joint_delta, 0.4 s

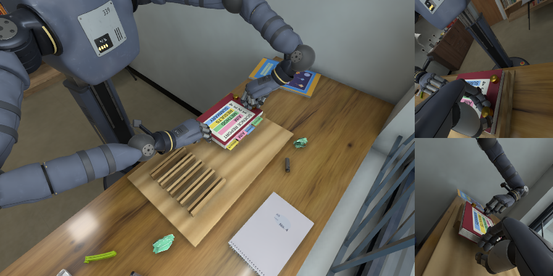R joints 64 52 -99 115 -147 5 -151, 445 -28 46, 20 46 -87, 34 80 50, 8, tips 15 35 124, 21 58 125, 4 58 125, -12 59 122, -28 61 109. L joints 85 24 -102 54 126 -97 -126, 550 174 70, 0 -2 -100, 89 45 -1, 14, tips 15 -32 124, 23 -61 125, 6 -60 124, -10 -43 55, -22 -42 51. Torso joints 708. Camera 714 -414 630, -33 53 -78, 87 50 -3

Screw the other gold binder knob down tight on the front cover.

R505500498503503504502500t500500500i500500500m500501500l500500500 L511472477480486461428503t500502499i500498500m500497500r500500500l501501501 T497
